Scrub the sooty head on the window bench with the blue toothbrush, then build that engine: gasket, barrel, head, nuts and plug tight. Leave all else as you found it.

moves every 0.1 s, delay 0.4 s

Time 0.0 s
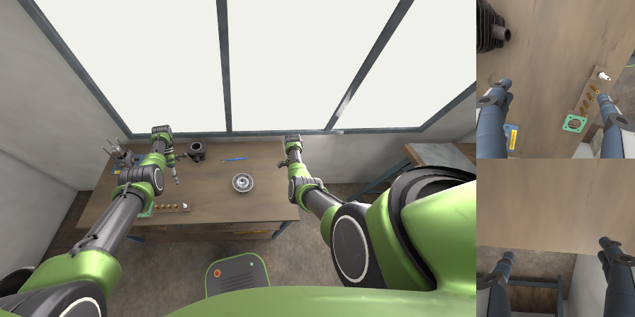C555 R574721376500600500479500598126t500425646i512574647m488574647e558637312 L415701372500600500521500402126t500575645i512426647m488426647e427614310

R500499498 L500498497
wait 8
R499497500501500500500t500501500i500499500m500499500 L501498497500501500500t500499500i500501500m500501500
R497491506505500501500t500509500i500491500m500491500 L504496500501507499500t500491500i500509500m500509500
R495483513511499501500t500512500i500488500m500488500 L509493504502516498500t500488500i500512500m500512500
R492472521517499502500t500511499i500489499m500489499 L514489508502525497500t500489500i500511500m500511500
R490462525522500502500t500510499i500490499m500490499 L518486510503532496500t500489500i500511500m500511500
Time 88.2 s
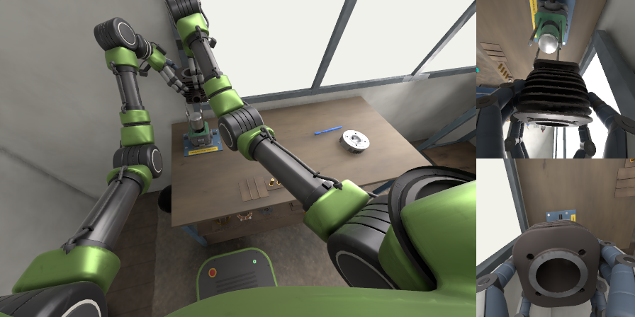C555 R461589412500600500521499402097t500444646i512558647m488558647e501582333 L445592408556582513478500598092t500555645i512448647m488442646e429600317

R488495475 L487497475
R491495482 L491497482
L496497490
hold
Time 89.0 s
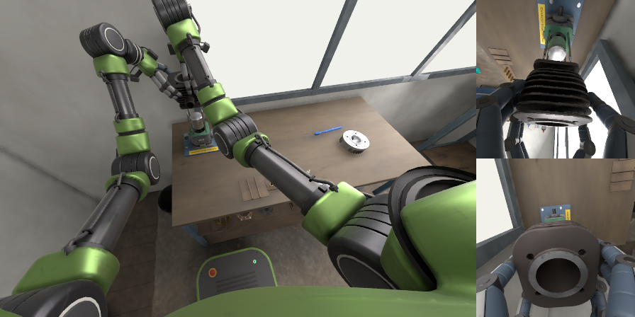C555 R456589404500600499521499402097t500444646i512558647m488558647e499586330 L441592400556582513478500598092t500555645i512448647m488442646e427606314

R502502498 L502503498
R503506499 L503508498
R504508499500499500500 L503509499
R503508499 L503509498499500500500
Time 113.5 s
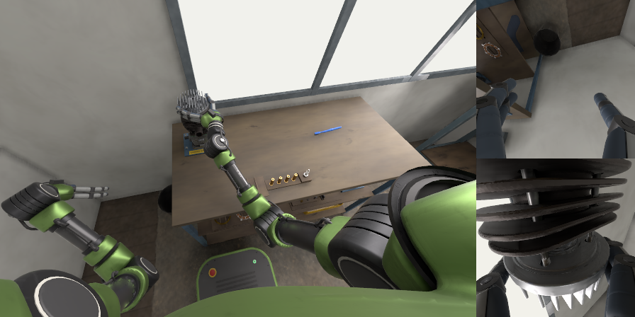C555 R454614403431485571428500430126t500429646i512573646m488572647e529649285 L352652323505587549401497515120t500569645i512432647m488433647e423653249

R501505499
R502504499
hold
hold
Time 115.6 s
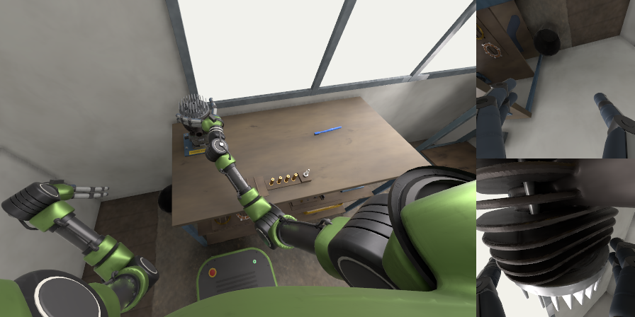C555 R453619403431485571428500430126t500413638i512586640m488585640e530649284 L352652323505587549401497515120t500569645i512432647m488433647e423653249

Lm500499500
Lt500501501i500498500m500498500
Lt500503501i500496500m500496500
Lt500505500i500495500m500495500
Li500496500m500496500
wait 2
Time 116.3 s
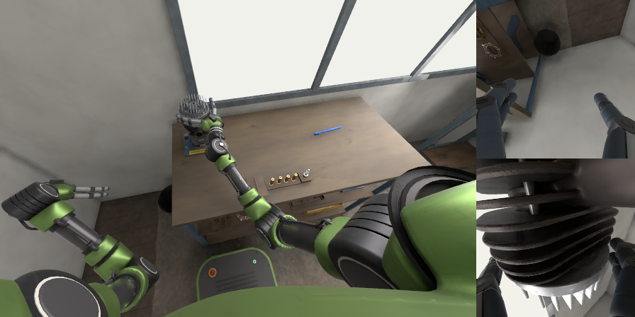C555 R453619403431485571428500430126t500413639i512586640m488585640e530649284 L352652323505587549401497515124t500571646i512430647m488430647e423653249

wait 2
R508499492 L515499502497503501500t500491500i500509500m500509500
R516498484 L530499506495507501500t500487500i500512500m500512500
R525498475 L548499509492512501500t500488500i500511500m500511500
R532497470500501501500 L560499511490514500500t500489500i500510500m500511500
R537497470499501502500 L566500512489516500500t500489500i500510500m500511500
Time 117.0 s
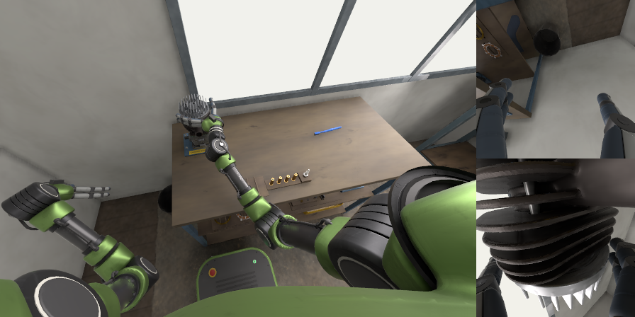C555 R454618402431485571428500430126t500413639i512586640m488585640e530650284 L353652323505587549401497515126t500573646i512429647m488429647e424653249

R541497473499502504500 L569500512489517500500t500489500i500510500m500511500
R549498483497504508500 L569500512490517500500t500489500i500510500m500511500
R557500492495507513500 L570500511490517500500t500489500i500510500m500511500
R563500499493509517500 L569500511491517500500t500489500i500510500m500511500
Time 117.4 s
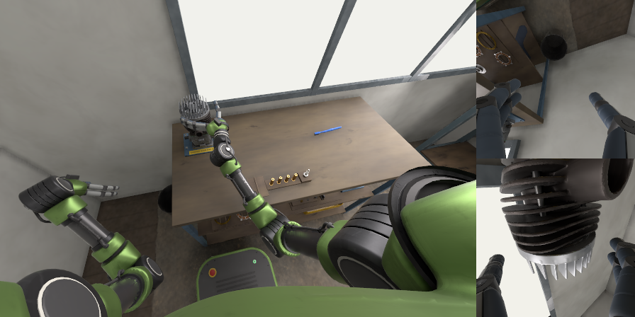C555 R462618394432485571428499431126t500413639i512586640m488585640e538653275 L369652326510591539404498528099t500558646i512442647m488442647e429654249

R567501503493510519500 L570500510492518500500t500488500i500511500m500511500
R568501505493511520500 L569500509493518500500t500488500i500511500m500512500
R568501505493511520500 L570500509493517501500t500488500i500512500m500512500
R568501504493512520500 L570500508493517501500t500487500i500512500m500512500
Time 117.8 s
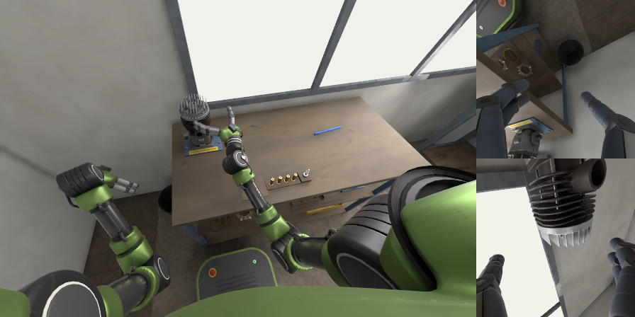C555 R482618389439480577424485436126t500413639i512586640m488585640e545655266 L396653330516596523413503550069t500543646i512456647m488458647e434654250

R568500504493512520500 L570500508494517501500t500488500i500513500m500513500
R568501503493513520500 L569500507495517501500t500494500i500512500m500506500
R568501503494513520500 L569500507496517501500t500496499i500507499m500506499
R567501502494513520500 L570500506496517501500t500497499i500502499m500503499
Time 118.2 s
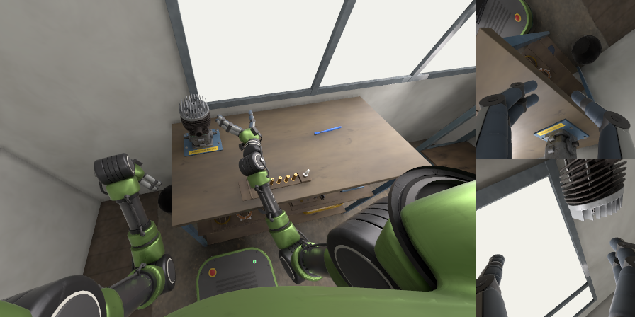C555 R503618391453475585423464447126t500413639i512586640m488585640e549656260 L417653333518598512424506564044t500530646i512467647m488470647e438654252

R567501502495513520500 L570500506497517501500t500499500i500502500
R567501502495513520500 L570500505497517501500i500501500m500501500
R567501502495514520500 L570500505498517502500
R568501501496514520500 L570500504499517502500
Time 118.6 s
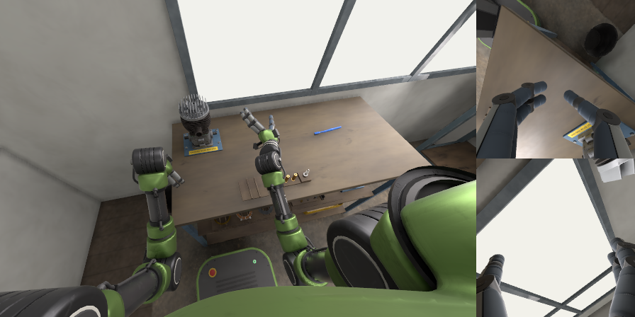C555 R528619392473473592428442462126t500413639i512586640m488585640e551656256 L442654336517599502438509578024t500521645i512480647m488479647e443653256

R567501500496514519500 L570499503500517502500
R568501500496514519500 L570499502500516502500
R567501500496513520500 L570500502501516502500
R567500499497513520500 L570500502502516502500
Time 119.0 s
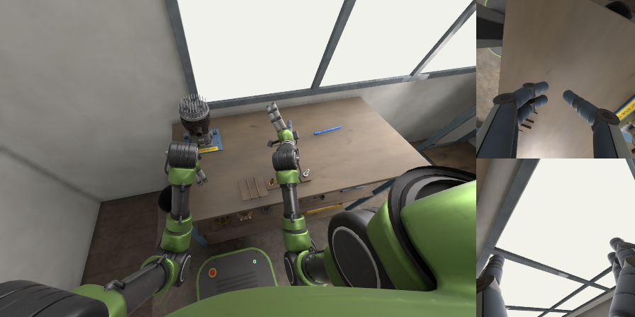C555 R555620393497475597441422478126t500413639i512586640m488585640e550656257 L470654338513599495458510590023t500520646i512481647m488481646e450652261

R567501498497513520500 L570500501502516503500
R567501498497513520500 L570499500502516503500
R567501498497513520500 L570499499503516503500
R566500497498512520500 L569499499504516502500
